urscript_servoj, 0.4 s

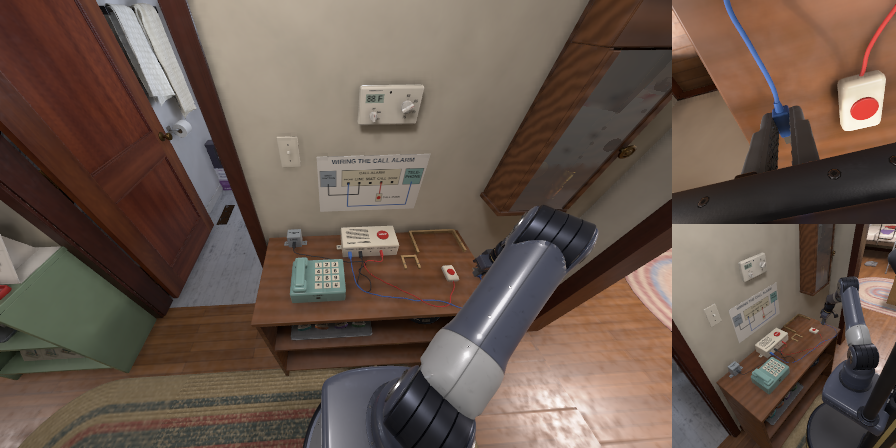R joints 49 65 62 13 47 -59, 483 -426 55, 21 1 -98, -4 100 0, 14. Torso joints 534. Base. Head -3 44. Camera 23 147 788, 72 -4 -69, -5 -100 0
servoj([0.8473, 1.1259, 1.0778, 0.2200, 0.8153, -1.0328])
rq_move(223)
set_torso([0.534])
set_base([0.000, 0.000, 0.0000])
set_head([-0.0510, 0.7663])

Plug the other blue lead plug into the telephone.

servoj([0.8427, 0.9130, 1.5050, 0.2672, 0.6101, -1.0889])
rq_move(255)
